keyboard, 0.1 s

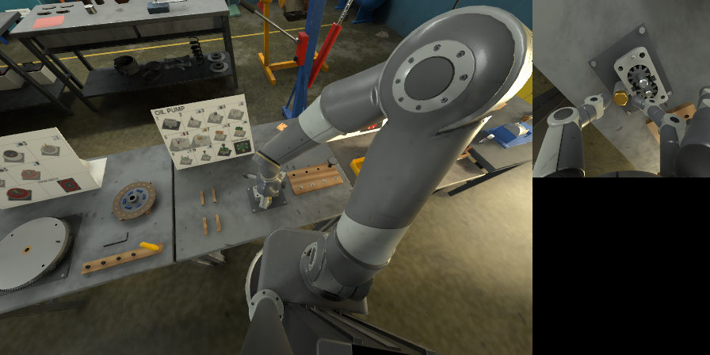R 11 712 318, 0 100 0, 33 0 95, 35, tips 0 -30 176, 30 124 157, 0 28 178, -30 124 157. Base. Head 8 60. Camera 792, 0 87 50, 100 0 0

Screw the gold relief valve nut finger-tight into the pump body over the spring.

> q10 x8 ring 0 1 0
